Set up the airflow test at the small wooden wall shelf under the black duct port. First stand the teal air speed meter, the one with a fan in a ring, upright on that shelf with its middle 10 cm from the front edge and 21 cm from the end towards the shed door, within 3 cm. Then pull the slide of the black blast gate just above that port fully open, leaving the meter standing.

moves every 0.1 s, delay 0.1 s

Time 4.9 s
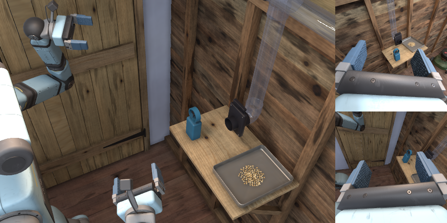C545 R481679373487509599590460516094e485763279 L433655500600507498496533406094e380743542

hold
L504503500499499501500
L509509499499498503500
L519518499497496505500
L529527499495494508500
L535533498494493510500
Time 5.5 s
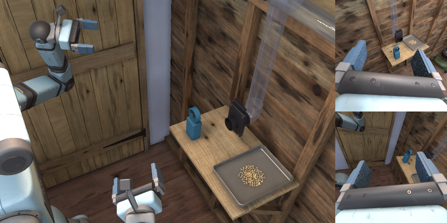C545 R481679373487510599590460516094e485763279 L441663500599515504500528404094e381745541

L537535498494493510500e511512489
L538535498494492510500
L538536498494492511500
L538536498494492511500
L537535498494492510500
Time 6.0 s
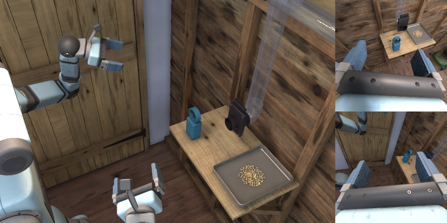C545 R481679373487510599590460516094e485763279 L460681499593533514508518402094e386750536

L537535498494492510500e508498497
L537536498493492511500e507493501
L537535498493492511500e509490502
L537535497494492511500e510485504
L537535498494492510500e511484503
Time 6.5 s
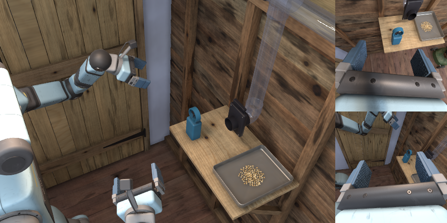C545 R481679373487510599590460516094e485763279 L483703497580555523522509403094e393747535

L537535498493492510500e514485501
L537535498493493511500e518488496
L537535497494493511500e520487494
L537535497494492510500e523492489
L537534497493492510500e526497484
